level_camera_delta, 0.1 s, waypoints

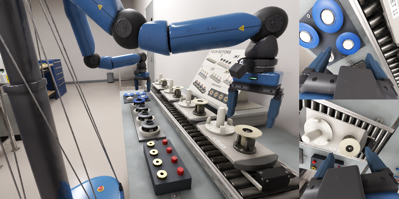R 263 184 391, 0 100 0, 67 0 -75, 84. L -59 286 1114, 0 100 -1, 84 0 -54, 94. Base. Camera 322, -1 31 95, 100 3 0

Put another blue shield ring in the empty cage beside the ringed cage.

R500500500499501500500 L501513507500500500500 B501500500
